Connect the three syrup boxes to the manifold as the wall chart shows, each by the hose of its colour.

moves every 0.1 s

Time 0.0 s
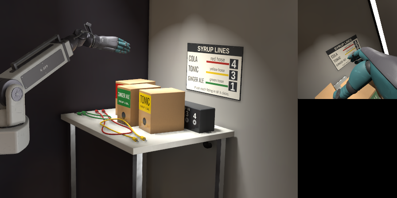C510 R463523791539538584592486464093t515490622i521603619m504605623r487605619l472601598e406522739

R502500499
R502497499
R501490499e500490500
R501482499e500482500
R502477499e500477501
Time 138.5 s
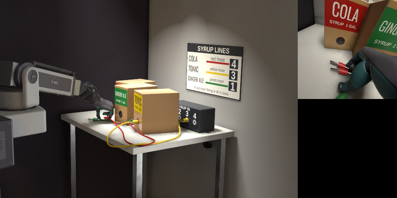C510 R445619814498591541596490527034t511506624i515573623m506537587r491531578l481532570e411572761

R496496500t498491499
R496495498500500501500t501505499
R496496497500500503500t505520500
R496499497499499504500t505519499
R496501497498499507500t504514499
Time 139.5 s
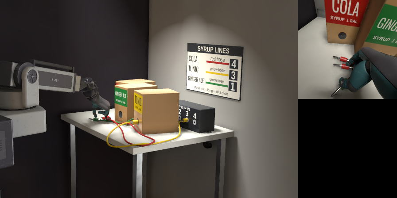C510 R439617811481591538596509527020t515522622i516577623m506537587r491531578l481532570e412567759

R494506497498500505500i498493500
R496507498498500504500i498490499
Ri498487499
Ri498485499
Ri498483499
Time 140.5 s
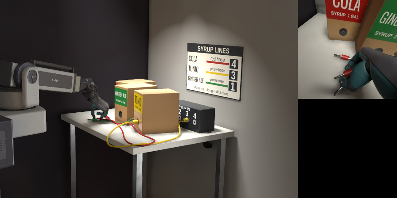C510 R436619810477590536595513527012t515523622i516562622m506537587r491531578l481532570e411567759

Ri499510501
Ri499510501
hold
hold
hold
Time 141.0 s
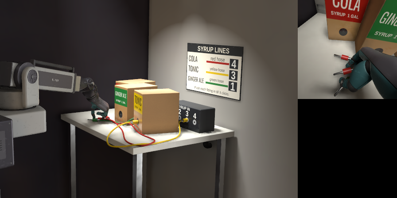C510 R436619810477590536595514527017t515522622i515572623m506537587r491531578l481532570e412567759

Ri500501500
hold
hold
hold
hold
R501501500500500498500t500504500i500498500
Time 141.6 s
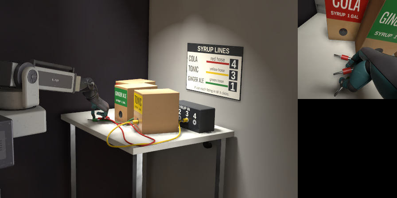C510 R436619810477590536595514527018t515522622i515573623m506537587r491531578l481532570e412567759

R500502500501500497500i500496500
R500502500502500495500t500503499i500499500
R500503501502499493500t501508498i501492499m500499498r500499498l501500499
R500503500502496493500t501515496i502486498m500498496r501499496l502499496
R501503499502493494500t501517495i502483496m500498496
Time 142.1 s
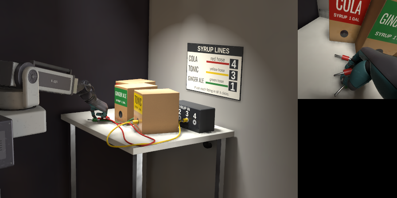C510 R436620811485591538596504529007t516530621i516566622m506536586r491531578l482532569e408570758

R503502498502490496500t500510497i501490498m501498496r500499496l502499496
R505501497501486498500t499504499i500496499m501498496r500499496l502499496
R506501497501484499500t499502500i500498500m500498496r500499496l501499496
R506501497501485499500t499500500i500501500m500499496r500499496l501499496
R505501498501488499500t499499500i500501500m500499496r500499496l500500498
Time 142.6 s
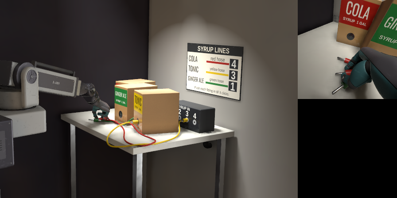C510 R438621809481591536585497553000t516535620i516561622m507533579r492529571l484530562e414571753

R504501499501492500500t499500501r500500496l500501499
R503500499500496500500m500500499r500501498l500501502
R502500499500498500500t499499501i499501501m500501502r500501500l500501504
Ri499502500m500501503r500501502l500501505
Rt499494500i499504500m500501504r500500503l500501505
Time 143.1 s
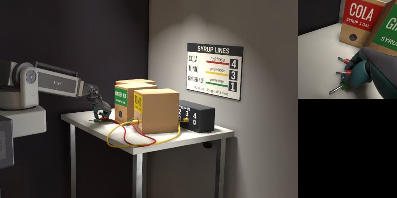C510 R438621809479591534580496559000t516534621i516563622m507533578r492530570l483531562e417572751

Rt499494501m499503508r499501507l499501507
Rt499492501i499504501r499500505
Rt500496500i500503500m500502505r499501503
Rt500498500r500501501l500501502
hold
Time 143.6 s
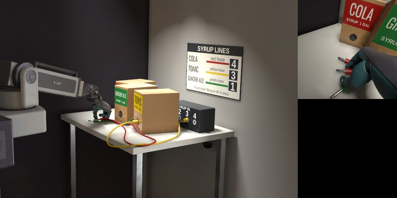C510 R438621809479591534580497559010t515527622i515568623m506536586r491531578l482532569e417572751

hold
hold
R500500500497500498500
R500499501493501496500
R501499501491501494500
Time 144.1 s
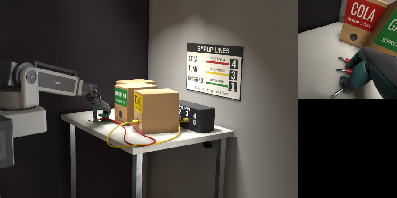C510 R438621809482594530581497559011t515527622i515568623m506536587r491532578l482532570e415571753

R502499501490500492500
R503499500492499494500
R505499498496498497500
R507499496498497499500
R508500496499496499500
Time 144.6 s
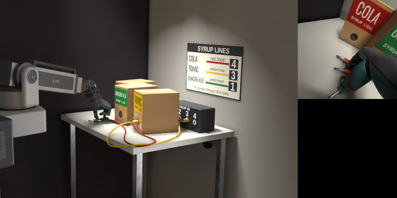C510 R440620808489598519579497561011t515527622i515568623m506536587r491532578l482532570e414568757

R507500497500496500500
R505500497
hold
hold
hold
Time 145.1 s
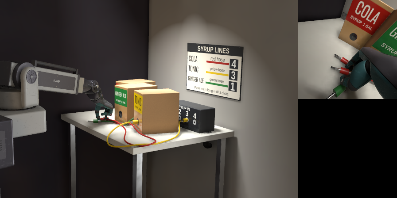C510 R442620807489598518577497564011t515527622i515568623m506536587r491532578l482532570e417568756

hold
hold
hold
hold
hold
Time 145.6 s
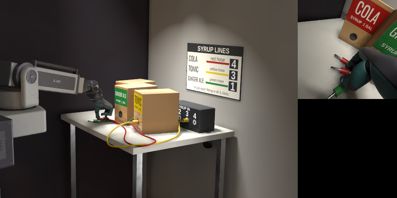C510 R442620807489598518577497564011t515527622i515568623m506536587r491532578l482532570e417568756

R502501499502495502500
R503501499505491505500
R503501498505490506500
R502501498505491506500
R502501499504495504500
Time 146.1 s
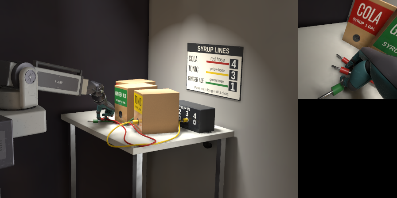C510 R442621806479595522567498574011t515527622i515568623m506536587r491532578l482532570e423570752

hold
hold
hold
hold
hold
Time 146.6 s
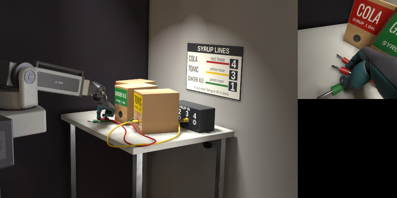C510 R442621806477594524566497575011t515527622i515568623m506536587r491532578l482532570e424570751

hold
Rt500504500i500495499
Rt500505500i501494499
Rt500505500
Rt500504500i500501500
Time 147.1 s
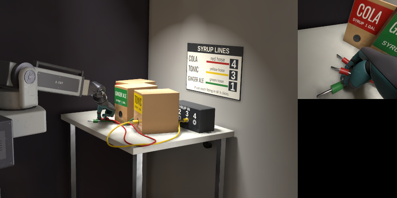C510 R442621806477594524566497575004t515531622i516563622m506536587r491532578l482532570e424570751

Rt500504500
Rt500504500
Rt499504500i499506501
Rt500503499i500501500
Rt501512495i501490498m500499497r500499496l501499498
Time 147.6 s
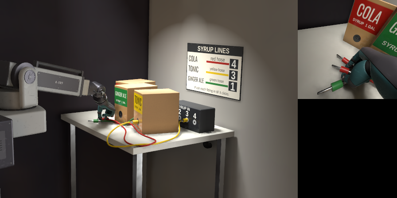C510 R442621806477594524566497575001t515536622i515568623m506536587r491532578l482532570e424570751

Rt502519492i503479495m500498496l502499496
R501498500t502520491i503478494m500498496r500499496
R501494500m500498496r500499496l502500496
R501489500m500498496r500499496l501499496
R501484500m500499496r500499496l501499496
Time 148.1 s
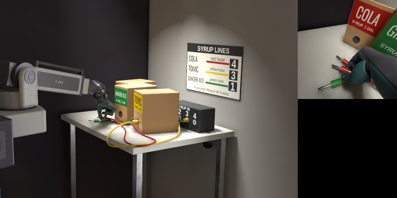C510 R442619806477594524566497575000t515538621i515565622m507534582r492530574l483531565e424568751

R501483500m500499496r500499496l501499496
R501487500m500499496r500499496l501500497
R501493500500499500500m500499496r500499496l500500497
R501497500m500499496r500499496
Rm500499496r500500496l500501498
